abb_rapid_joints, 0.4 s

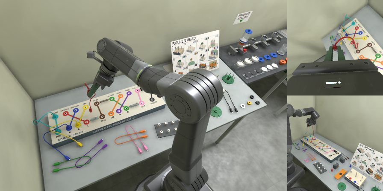R joints -4 22 73 41 76 -50, 555 132 387, 12 65 -75, 75 -55 -36, 14. Torso joints 485. Base. Camera 58 265 1009, 45 -40 -80, -61 -79 5
MoveAbsJ [-4.4,22.1,73.4,41.3,76.1,-49.6], vmax, fine, tool0;
g_MoveTo 14.2;
Set_torso [485.0];
Set_base [0.0,0.0,0.0];

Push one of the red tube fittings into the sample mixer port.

MoveAbsJ [-8.4,13.5,84.1,41.4,70.9,-65.1], vmax, fine, tool0;
g_MoveTo 0.2;
Set_base [-0.1,0.0,0.0];
